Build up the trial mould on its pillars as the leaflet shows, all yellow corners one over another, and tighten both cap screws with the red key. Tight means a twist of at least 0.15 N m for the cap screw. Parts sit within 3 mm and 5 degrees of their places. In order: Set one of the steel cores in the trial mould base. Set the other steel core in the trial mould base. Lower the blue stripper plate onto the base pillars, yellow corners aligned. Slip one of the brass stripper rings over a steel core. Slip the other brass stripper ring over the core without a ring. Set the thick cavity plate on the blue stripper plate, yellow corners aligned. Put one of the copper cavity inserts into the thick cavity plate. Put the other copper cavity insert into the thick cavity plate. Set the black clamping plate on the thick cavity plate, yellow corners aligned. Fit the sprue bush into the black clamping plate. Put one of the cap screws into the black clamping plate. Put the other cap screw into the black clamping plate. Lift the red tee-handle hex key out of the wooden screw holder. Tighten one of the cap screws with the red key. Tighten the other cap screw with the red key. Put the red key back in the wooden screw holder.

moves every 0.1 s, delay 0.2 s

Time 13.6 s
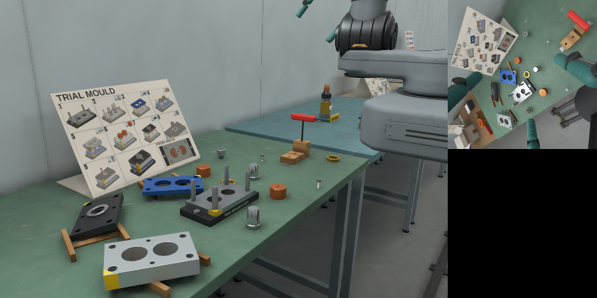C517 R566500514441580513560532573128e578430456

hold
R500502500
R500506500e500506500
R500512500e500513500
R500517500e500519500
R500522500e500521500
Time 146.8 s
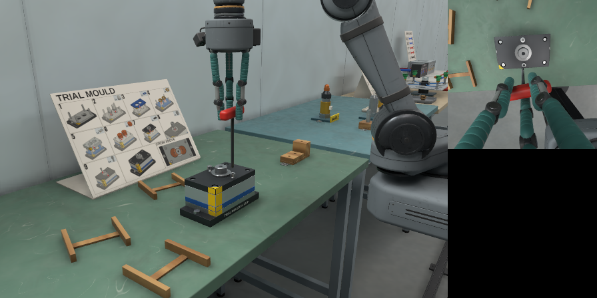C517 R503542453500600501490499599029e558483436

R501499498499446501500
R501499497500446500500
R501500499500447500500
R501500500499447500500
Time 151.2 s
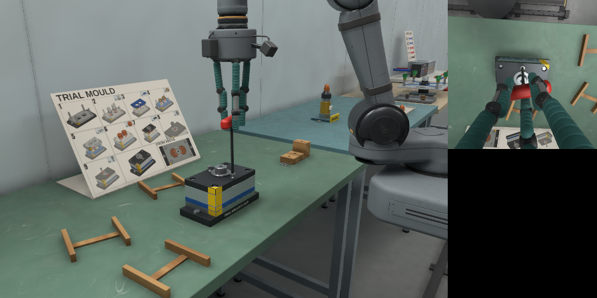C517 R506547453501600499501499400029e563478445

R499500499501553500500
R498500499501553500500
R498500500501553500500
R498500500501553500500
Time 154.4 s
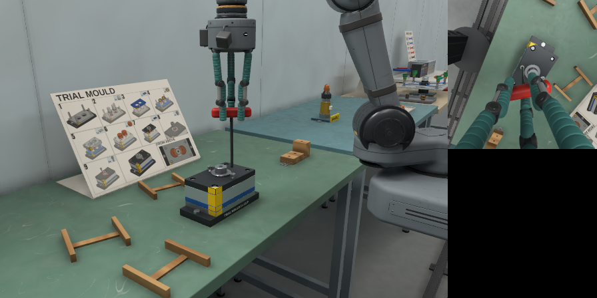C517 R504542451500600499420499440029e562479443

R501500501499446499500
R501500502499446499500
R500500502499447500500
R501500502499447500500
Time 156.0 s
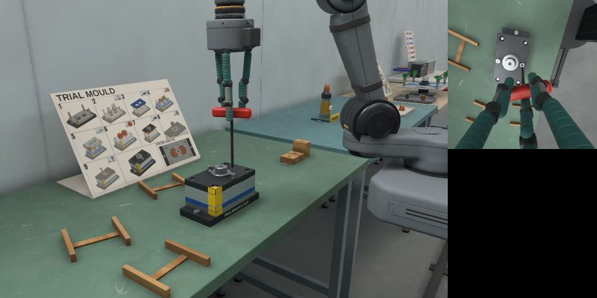C517 R505542453502600501597498524029e561479454

R501510503
R500505501
R500504500
R500504499500504500500
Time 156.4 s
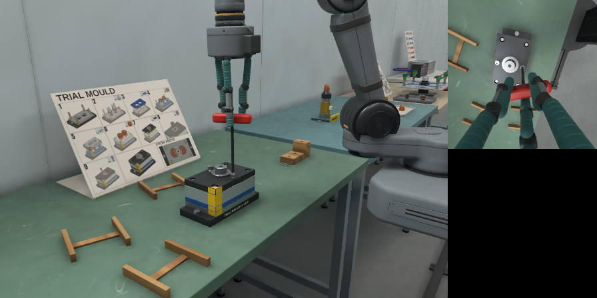C517 R505546454502600501597498526029e562479455

R501502499500522500500
R502500499500542501500
R502500499500552500500
R501500498500554500500
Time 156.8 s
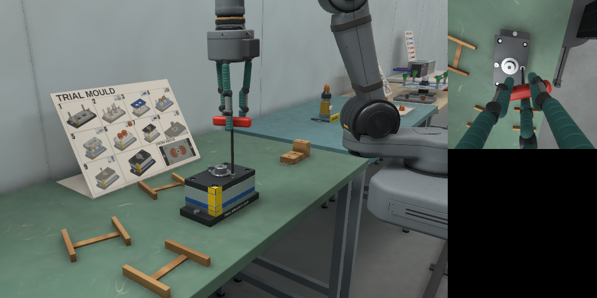C517 R505548454502600501599498512029e562479454

R500500498500554500500e500500489
R500500498500554500500
R500500498501553500500
R500500498501553500500
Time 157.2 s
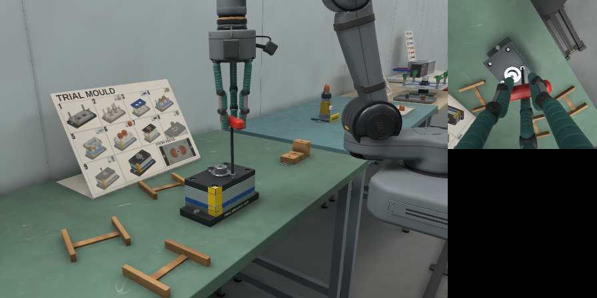C517 R506548454502600500577498437029e563478451

R500500498500554501500
R499500498500554501500
R498500498501553500500
R498500498501553500500
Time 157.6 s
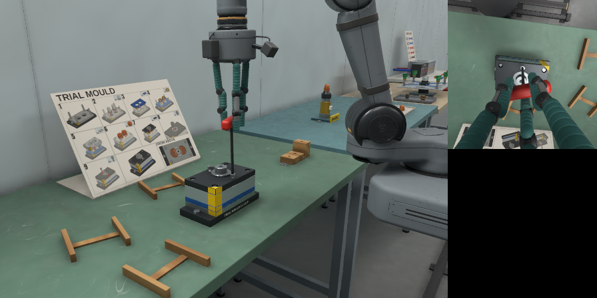C517 R506548453501600499507499400029e563478447

R498500499500553501500
R499500499500553501500
R498500499500554500500
R498500499501554500500
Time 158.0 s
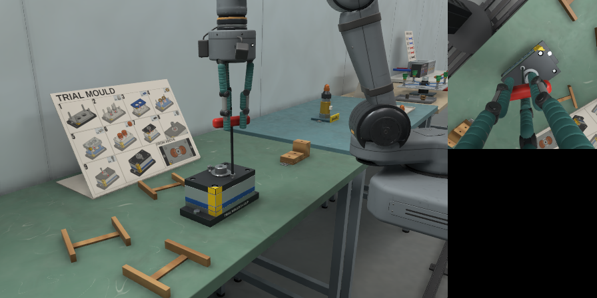C517 R505548452501600499440500420029e563479444

R498499500501554500500
R498499501500553501500
R498500501500553500500e497503491
R499500501500554500500
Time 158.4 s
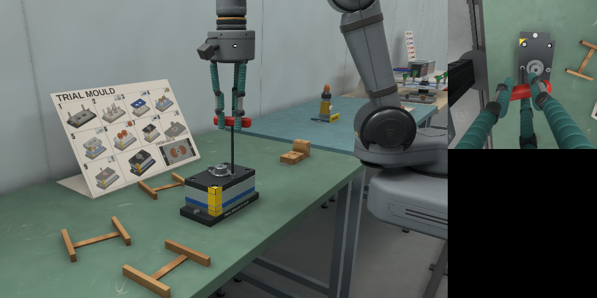C517 R504548452500600500400500499029e562479441

R499500501501554500500
R500500501501553500500
R500500501500553500500
R500500501500554500500
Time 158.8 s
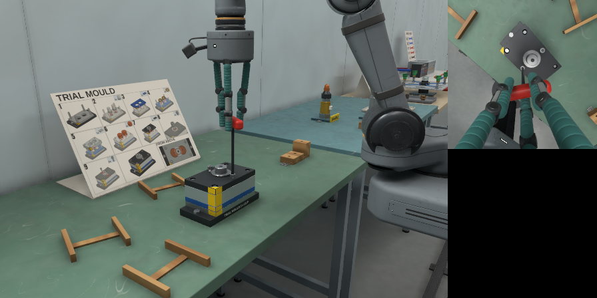C517 R504548453500600500424500565029e561480438

R500500501501554500500
R501498500501550500500
R500490499500531500500
R499481497499507501500
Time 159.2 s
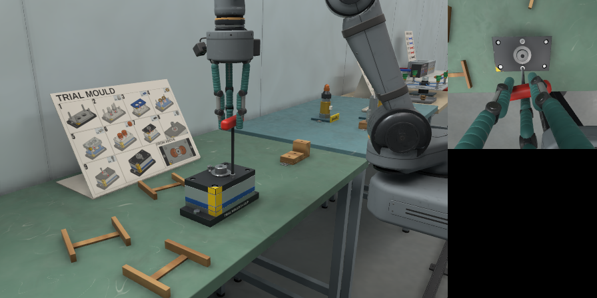C517 R504548454500600501506499600029e560482437

R499486498499479500500
R499496498500457500500
R499500498500447500500
R500500498499447500500
